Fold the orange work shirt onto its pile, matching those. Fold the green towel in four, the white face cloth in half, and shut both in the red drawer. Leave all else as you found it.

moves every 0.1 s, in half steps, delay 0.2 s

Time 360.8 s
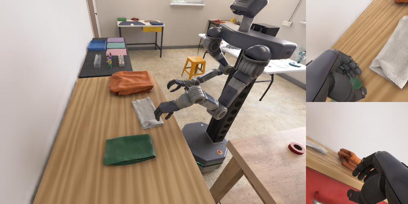C539 R548675513424561480439421493028t515525625i521568625m504568625r488568622l473571609e671638549 L522646396483599502598517487028t515475624i521432625m504431625r487431622l472430610e608649417

R515494504507498507500
R508494501503498505500
R506498501
hold
hold
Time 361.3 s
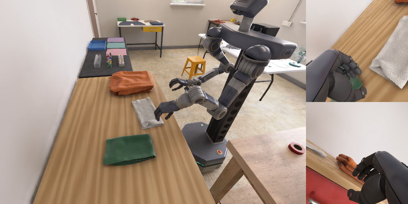C539 R551673514420558482444418487028t515525625i521568625m504568625r488569622l473571609e673636552 L522646396483599502598517487028t515475624i521432625m504431625r487431622l472430610e608649417

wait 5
Rt504502500i500505501m500501501
Rt528515497i501523500m499514504r500505501l500501500
Rt547534485i503551491m499540503r499520503l497509500
Rt546551468i504559480m500569487r497546496l492527494
Rt520558457i504548474m501565476r496559483l489542483
Rt494548463m501539479r496551475l492536481
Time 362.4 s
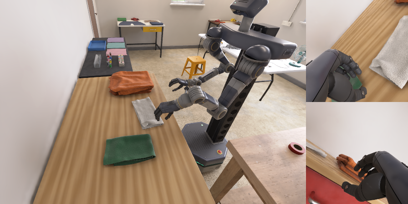C539 R551673514420558482444418487035t543539622i523593625m504585629r487576623l472573609e673636552 L522646396483599502598517487028t515475624i521432625m504431625r487431622l472430610e608649417

Rt486529477i501510490l495524483
Rt492511490i500500499m500502498r499511491
Rt497502498i499483511m500492506r500499501l499503497
Rt503497503i497461513m500467513r502480512l502491506
Rt505495505i497451506m501449507r503456513l505472512
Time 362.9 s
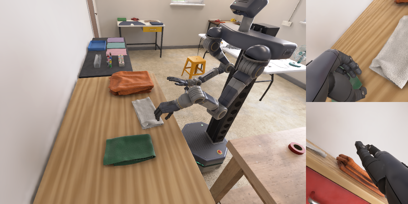C539 R551673514420558482444418487025t558603573i526639601m504648608r482643600l460621587e673636552 L522646396483599502598517487028t515475624i521432625m504431625r487431622l472430610e608649417

Rt506493505i498462496m501452498r503449502l506460505
Ri499480494m500472494r502461493l505465498
Rt502497502r501479492l503477493
Ri500496497m500494497r501492497l501489496
Rl501494498
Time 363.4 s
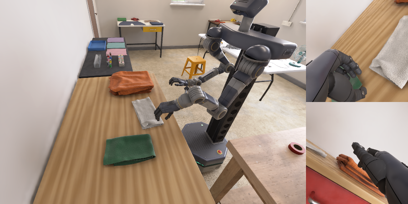C539 R551673514420558482444418487000t563596579i523584607m505589614r486584607l467577594e673636552 L522646396483599502598517487028t515475624i521432625m504431625r487431622l472430610e608649417

Ri500498499l501498502
Rl502498502
Rl502498502
Rl501500502
hold
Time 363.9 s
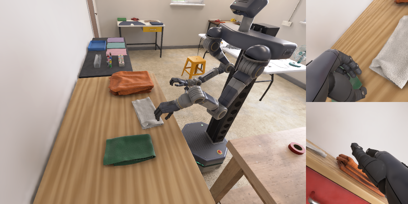C539 R551673514420558482444418487000t564596580i523580605m505584611r487579606l469568593e673636552 L522646396483599502598517487028t515475624i521432625m504431625r487431622l472430610e608649417

Rl500502502
Rl500502502
hold
Rl500502501
Rl500502501
Rl500502501
Rl500502501
Rl499502501
R500504500l499502501
R500514497500500503500l500502501
R502526496499500506500
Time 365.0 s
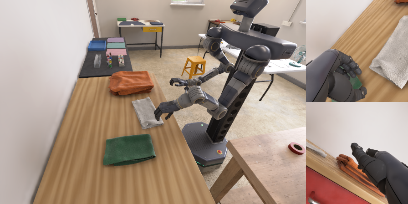C539 R551673514420558482444418487000t564596580i523580605m505584611r487579606l469574599e673636552 L522646396483599502598517487028t515475624i521432625m504431625r487431622l472430610e608649417

R503540493499500506500l500501501
R500548490497500507500l500501501
R500550490497502507500l500501501
R499548491499502508500l500502501
R497548492499500508500
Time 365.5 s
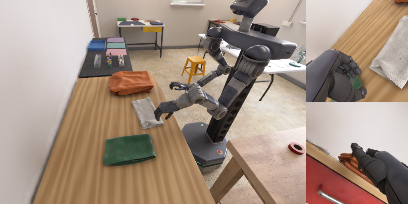C539 R551684511417553481448415489000t564596580i523580605m505584611r487579606l470576600e667641550 L522646396483599502598517487028t515475624i521432625m504431625r487431622l472430610e608649417

R494550492499500506500l499502501
R491548491500500503500l499502501
R487546492500500503500
R481544491498500504500l500502501
R473536490500500503500l500502501
